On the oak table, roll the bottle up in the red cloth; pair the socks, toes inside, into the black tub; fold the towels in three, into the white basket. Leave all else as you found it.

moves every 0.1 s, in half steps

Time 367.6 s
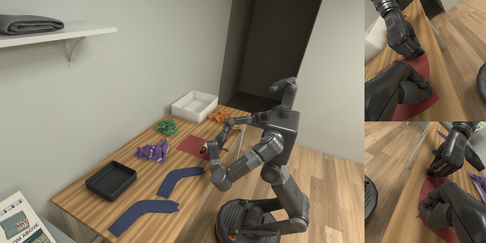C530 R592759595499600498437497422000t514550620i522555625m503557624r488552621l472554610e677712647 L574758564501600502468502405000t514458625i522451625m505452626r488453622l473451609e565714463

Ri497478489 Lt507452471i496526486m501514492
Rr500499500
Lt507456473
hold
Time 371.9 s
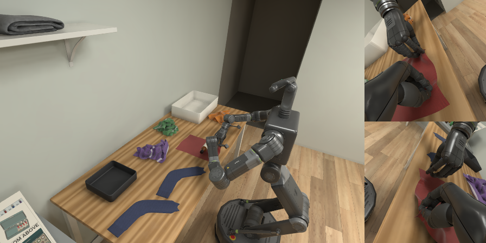C530 R590752597499600498437498422000t514550620i523555625m503557624r488551622l472554610e674710648 L572752565501600502468502405000t514457623i522449626m503449625r488449622l473448609e563712465

Lt500497499i500502500m500501500r500499500l500499500
L502500500500502500500t500501500i500499500m500498500r500497500l499497500
Lt500506500i501495500m500494500r500494500l500495500
L504500502500504500500t500509500i500493500m500490501r500492500l500495500
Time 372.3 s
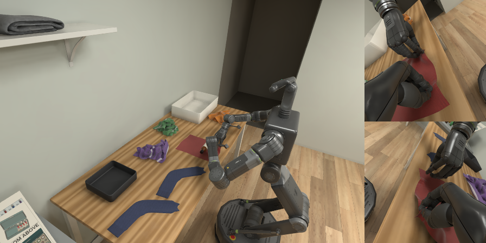C530 R590752597499600498437498422000t514550620i523555625m503557624r488551622l472554610e674710648 L572752565501600502467502406000t513460624i522449626m503446625r488445622l472444609e563712465

L504500502502504500500t501504500i501494500m500496500r500497500l500496500
L504502502502506500500t501507501i500488501m501494500r500494500l500493500
L504502502t501503500i499495499m501498499r500497500l500495500
L506502502500504500500t501506500i498493499m501494499r500493500l500493500
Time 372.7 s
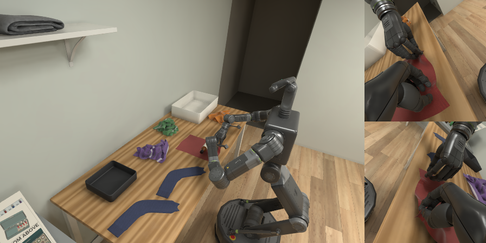C530 R590752597499600498437498422000t514550620i523555625m503557624r488551622l472554610e674710648 L573752566501600503464503407012t514467624i522439626m504440625r488439622l473437609e563712466

L506502502500504500500t501503501i498498499m500497500r500497500l500496500
L506504500502504500500t500506501i499495500m500494500r500494500l500494500
L504504500502504500500i500496500
L504504500t500506500i500495500m500494500r500494500l500495500
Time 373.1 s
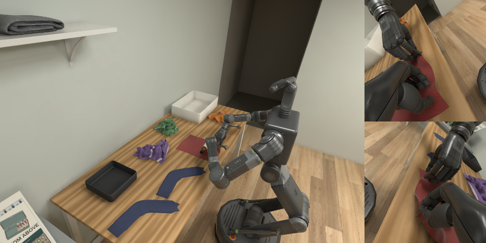C530 R590752597499600498437498422000t514550620i523555625m503557624r488551622l472554610e674710648 L574753566501600504461504408023t515472625i521434625m504434625r488433622l472431609e564713466

L502502502500502500500t500503500i500497500m500497500r500497500l500497500
L502502500t500505500i500495500m500495500r500496500l500495500
L500504500i500497500m500497500
L502504500t500505500i500495500m500495500r500495500l500495500
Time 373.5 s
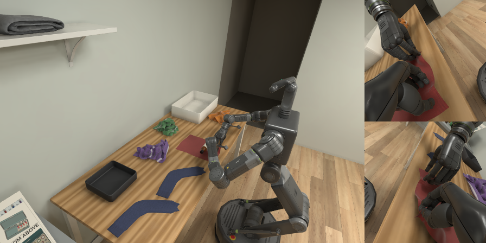C530 R590752597499600498437498422000t514550620i523555625m503557624r488551622l472554610e674710648 L574754566501600503461504408033t514477625i521429625m504429625r488429622l472426609e564713466

L502504500i500497500m500497500r500497500l500497500
L502504500t501504500i500496500m500496500r500496500l500496500
L500506498t501503500i500497500m500497500r500497500
L500506498t500505500i500496500m500496500r500496500l500496500
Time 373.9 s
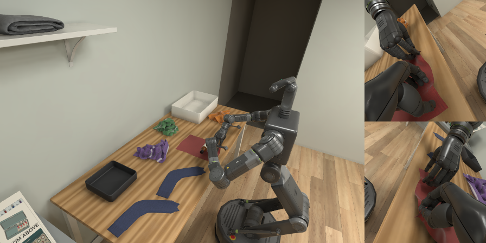C530 R590752597499600498437498422000t514550620i523555625m503557624r488551622l472554610e674710648 L574755566501600503461504408042t515481625i521424626m504424625r488424622l472422609e564713467

L502506498i500497500m500497500r500497500
L502504500t500505500i500496500m500496500r500496500l500496500
L502506500
L500506500
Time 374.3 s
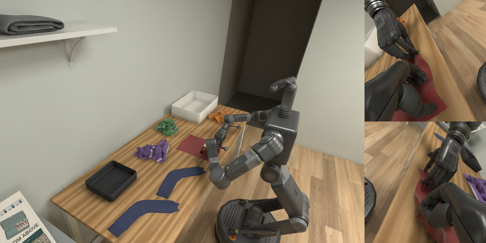C530 R590752597499600498437498422000t514550620i523555625m503557624r488551622l472554610e674710648 L574757566501600503461504408051t515486625i521420626m504420625r488420622l472418610e564714467

L500508498
L500508498
L500508498
L500506500
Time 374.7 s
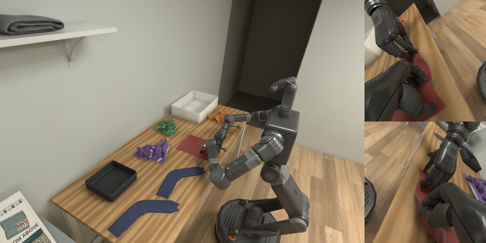C530 R590752597499600498437498422000t514550620i523555625m503557624r488551622l472554610e674710648 L574758566501600503461504408052t515487625i521420626m504420625r488420622l472418610e565714466

hold
R500498500 L500506498
hold
Lt500499500
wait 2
Lt500499500r500502500l500501500
Lt500494500i500503500m500502500r500506500l500506500
